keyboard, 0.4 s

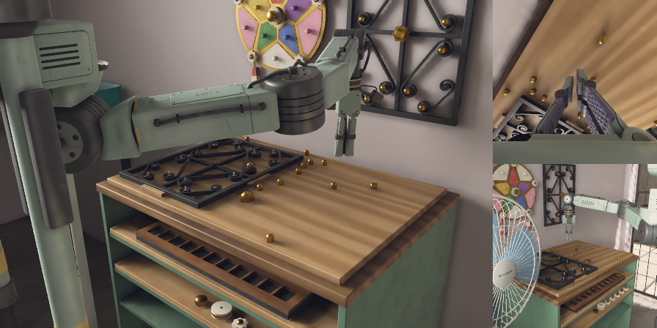R 227 378 1083, 0 100 -1, 1 -1 -100, 6. Base. Camera 477, -1 36 93, 100 2 0

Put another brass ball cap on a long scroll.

> d6 s6 e13 z19
